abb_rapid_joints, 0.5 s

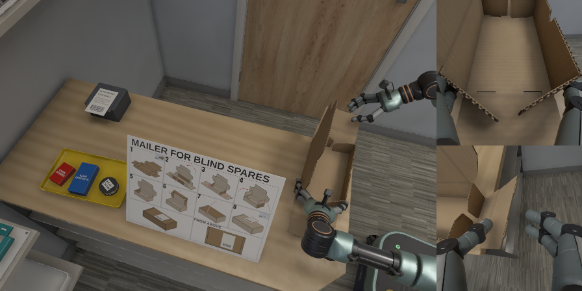R joints 17 12 105 31 -73 84, 645 -217 90, 72 33 -62, 29 -94 -16, 45, tips 0 -31 146, 12 30 147, -12 30 147. L joints 54 6 33 59 -91 -6, 663 109 34, 1 -82 -57, -100 -1 -1, 126, tips 0 79 143, 12 -78 143, -12 -74 145. Torso joints 653. Base. Camera 806 591 905, 22 -49 -84, -90 -43 1
T_ROB_R: MoveAbsJ [17.5,12.0,105.4,30.5,-73.0,83.7], vmax, fine, tool0;
T_ROB_R: g_MoveTo 44.8;
T_ROB_R: Set_thumb [0.0,-31.5,145.7];
T_ROB_R: Set_index [11.5,30.3,146.6];
T_ROB_R: Set_middle [-11.5,30.5,146.9];
T_ROB_L: MoveAbsJ [53.7,6.2,32.6,59.1,-91.4,-5.8], vmax, fine, tool0;
T_ROB_L: g_MoveTo 126.1;
T_ROB_L: Set_thumb [0.0,79.1,142.8];
T_ROB_L: Set_index [11.5,-78.2,143.2];
T_ROB_L: Set_middle [-11.5,-73.5,144.9];
Set_torso [652.5];
Set_base [0.0,0.0,0.0];

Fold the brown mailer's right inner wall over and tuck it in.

T_ROB_R: MoveAbsJ [14.0,4.9,104.0,25.1,-69.5,68.7], vmax, fine, tool0;
T_ROB_R: g_MoveTo 43.6;
T_ROB_R: Set_thumb [0.0,-30.8,145.7];
T_ROB_R: Set_index [11.5,29.7,146.6];
T_ROB_R: Set_middle [-11.5,29.8,146.9];
T_ROB_L: MoveAbsJ [53.8,6.1,32.6,59.0,-91.4,-5.8], vmax, fine, tool0;
T_ROB_L: g_MoveTo 123.6;
T_ROB_L: Set_thumb [0.0,60.4,149.2];
T_ROB_L: Set_index [11.5,-70.2,146.6];
T_ROB_L: Set_middle [-11.5,-53.7,149.9];
